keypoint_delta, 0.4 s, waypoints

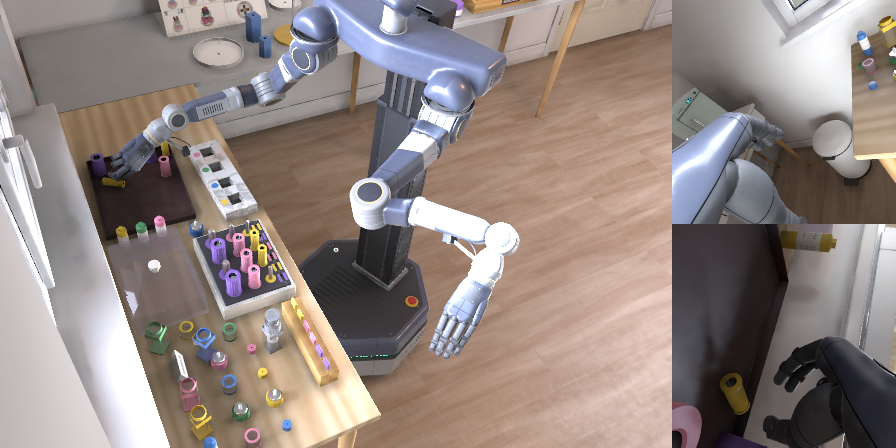R -563 1367 1420, -81 58 10, -12 0 -99, 33, tips 15 23 125, 24 71 125, 6 71 125, -10 40 66, -22 39 60. L 322 1200 783, -11 98 -17, 55 20 81, 96, tips 15 12 123, 21 -106 124, 4 -106 125, -13 -107 122, -28 -104 102. Base. Camera 1442, 5 74 67, 100 -7 0

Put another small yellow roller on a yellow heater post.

R499505501499498504498498495t500500500i500500500m500500500r500500500l500500501 L500500500 B500500500
